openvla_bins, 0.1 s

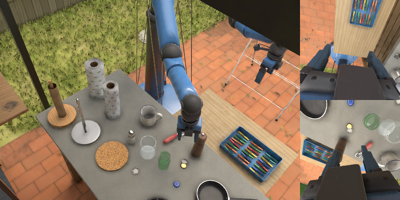R 161 159 1129, 4 64 77, -99 -10 13, 56. L 564 -120 1308, -4 64 77, -75 49 -44, 94. Base. Camera 1182, 4 -64 -77

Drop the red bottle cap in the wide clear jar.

132 130 128 129 128 130 153 128 128 128 128 128 128 255 128 128 128
